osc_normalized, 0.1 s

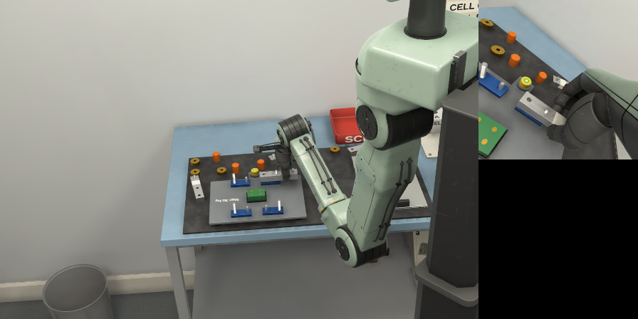R 571 -216 60, 1 -1 -100, 73 -68 2, 18, tips 19 38 148, 30 76 149, 8 75 150, -13 51 67. Base. Camera -502 911 1222, 61 -54 -58, -70 -71 -8

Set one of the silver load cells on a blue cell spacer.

[0.000, 0.000, -0.007, 0.000, 0.000, 0.000, 0.94, 0.000, 0.000, 0.000, 0.000, 0.000, 0.000, 0.000, 0.000, 0.000, 0.000, 0.000, 0.000, 0.000, 0.000, 0.000]
